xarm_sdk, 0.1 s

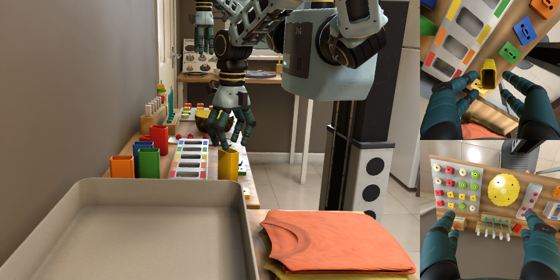R 327 -360 285, 0 1 -100, 0 100 1, 112, tips 19 -66 131, 19 66 131, -19 66 131, -19 -66 131. L 340 192 108, 0 0 -100, -89 -46 0, 40, tips 19 28 131, 19 -28 131, -19 -28 131, -19 28 131. Base. Camera 523 1014 367, -15 -94 -29, -99 16 1
right.set_servo_cartesian([327.1, -360.2, 285.4, 179.6, 0.0, -179.9])
right.set_gripper_position(850)
right.move_thumb(18.6, -65.9, 131.1)
right.move_index(18.6, 65.7, 131.2)
right.move_middle(-18.6, 65.7, 131.2)
right.move_ring(-18.6, -65.7, 131.2)
left.set_servo_cartesian([340.1, 191.7, 108.5, -180.0, 0.1, -62.6])
left.set_gripper_position(302)
left.move_thumb(18.6, 28.1, 131.3)
left.move_index(18.6, -27.8, 131.2)
left.move_middle(-18.6, -27.8, 131.2)
left.move_ring(-18.6, 27.8, 131.3)
base.move(0.0, 0.0, 0.0)

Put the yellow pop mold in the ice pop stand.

right.set_servo_cartesian([327.2, -360.6, 284.5, 179.9, 0.0, -180.0])
right.move_thumb(18.6, -65.8, 131.2)
left.set_servo_cartesian([340.0, 191.9, 108.4, -180.0, 0.1, -62.6])
left.set_gripper_position(304)
left.move_thumb(18.6, 28.0, 131.4)
left.move_index(18.6, -28.5, 131.4)
left.move_middle(-18.6, -28.5, 131.4)
left.move_ring(-18.6, 28.4, 131.4)
